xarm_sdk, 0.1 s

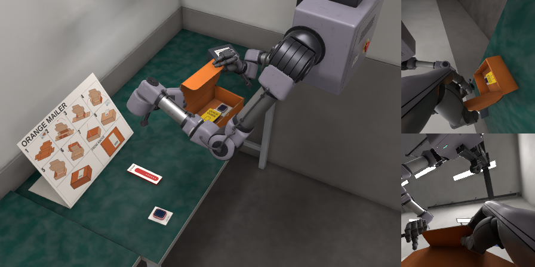R 459 -82 996, 48 87 10, -23 2 97, 0, tips 16 36 124, 21 52 126, 5 51 125, -12 43 55, -28 40 50. L 486 173 984, 46 -71 -52, 86 51 6, 23, tips 15 -20 124, 23 -74 126, 5 -43 74, -11 -40 66, -27 -37 60. Base. Camera -312 1203 2112, 39 -59 -71, -84 -55 0
right.set_servo_cartesian([458.7, -82.1, 996.4, 84.3, 11.8, 149.8])
right.set_gripper_position(3)
right.move_thumb(15.6, 36.1, 124.1)
right.move_index(20.8, 52.0, 126.0)
right.move_middle(5.0, 50.9, 125.5)
right.move_ring(-11.8, 43.1, 55.4)
right.move_little(-27.8, 40.3, 50.5)
left.set_servo_cartesian([485.7, 172.6, 984.0, 173.6, 58.1, 115.5])
left.set_gripper_position(207)
left.move_thumb(15.0, -20.1, 124.1)
left.move_index(22.9, -73.5, 125.5)
left.move_middle(5.0, -43.5, 73.9)
left.move_ring(-11.3, -40.0, 66.4)
left.move_little(-27.0, -37.5, 59.9)
base.move(0.0, 0.0, 0.0)

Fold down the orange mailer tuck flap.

right.set_servo_cartesian([458.9, -82.1, 1001.2, 88.8, 2.9, 150.4])
right.set_gripper_position(0)
right.move_thumb(15.6, 35.1, 124.1)
right.move_index(20.8, 53.0, 126.1)
right.move_middle(5.0, 51.6, 125.4)
right.move_ring(-11.6, 42.7, 55.8)
right.move_little(-27.5, 39.9, 50.7)
left.set_servo_cartesian([486.0, 172.7, 984.0, 173.5, 58.1, 115.5])
left.set_gripper_position(204)
left.move_thumb(15.0, -20.0, 124.1)
left.move_index(22.8, -73.6, 125.5)
left.move_middle(5.0, -43.5, 73.8)
left.move_ring(-11.3, -40.0, 66.6)
left.move_little(-27.1, -37.3, 59.7)
base.move(-0.2, 0.1, 0.0)
